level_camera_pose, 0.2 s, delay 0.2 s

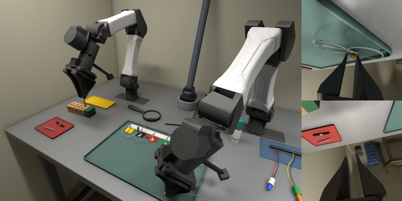R -264 283 599, -32 78 -53, 86 -1 -52, 19. L 46 408 287, -61 79 1, 0 1 -100, 19. Camera 422, 0 46 89, 100 1 0
R434571400468578447586499448019 L511602322439579501500501400019

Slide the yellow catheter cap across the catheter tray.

R434571400468578447585499448019 L511602321439579501499500400016
